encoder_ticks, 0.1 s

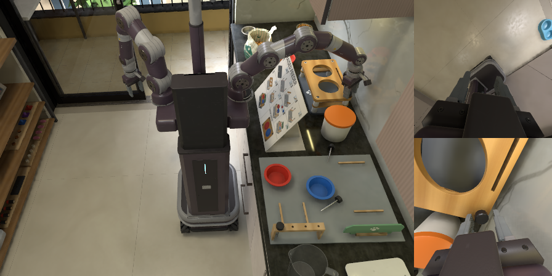R joints 90 46 6 67 0 53 -123, 62 -738 131, 1 -15 -99, 55 -83 13, 46. L joints 44 7 33 125 0 15 -5, 240 365 53, 0 0 -100, 64 -77 0, 56. Torso joints 699. Base. Camera -1129 -33 1260, 64 1 -77, -3 -100 -4
3071,2570,2118,2807,2053,2646,644,46,2554,2129,2426,3467,2052,2217,1987,56,699,0,0,2048

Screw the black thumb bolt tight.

3071,2570,2119,2807,2053,2644,630,46,2554,2129,2426,3467,2052,2217,1987,56,699,0,0,2048
